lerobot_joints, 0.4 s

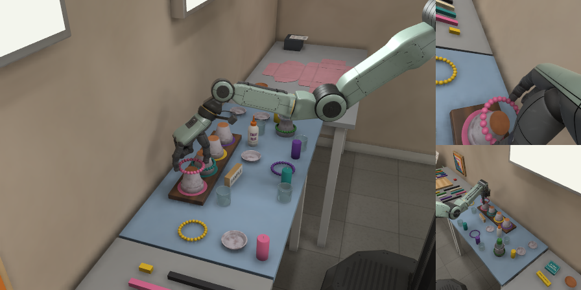R joints -25 43 61 17 -70 -27, 728 380 940, 0 0 -100, 63 78 0, 58, tips 19 4 149, 19 107 150, 8 54 76, -13 52 67. Torso joints 681. Base. Camera 151 1353 1699, 38 -77 -52, -90 -44 -1
{"j1.pos": -24.9, "j2.pos": 42.9, "j3.pos": 60.9, "j4.pos": 16.5, "j5.pos": -70.3, "j6.pos": -27.1, "grip.pos": 50, "thumb_x.pos": 19.5, "thumb_y.pos": 3.5, "thumb_z.pos": 149.0, "index_x.pos": 19.1, "index_y.pos": 107.3, "index_z.pos": 150.1, "middle_x.pos": 8.1, "middle_y.pos": 53.7, "middle_z.pos": 76.1, "ring_x.pos": -13.4, "ring_y.pos": 52.1, "ring_z.pos": 67.0, "t1.pos": 681.0, "forward.pos": 0.0, "left.pos": 0.0, "turn_left.pos": 0.0}

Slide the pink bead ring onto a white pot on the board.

{"j1.pos": -24.9, "j2.pos": 42.4, "j3.pos": 59.2, "j4.pos": 16.8, "j5.pos": -67.9, "j6.pos": -27.8, "grip.pos": 37, "thumb_x.pos": 19.7, "thumb_y.pos": 12.6, "thumb_z.pos": 149.5, "index_x.pos": 20.3, "index_y.pos": 98.2, "index_z.pos": 151.2, "middle_x.pos": 8.1, "middle_y.pos": 53.7, "middle_z.pos": 76.0, "ring_x.pos": -13.4, "ring_y.pos": 52.2, "ring_z.pos": 67.0, "t1.pos": 681.0, "forward.pos": 0.1, "left.pos": 0.0, "turn_left.pos": 0.0}
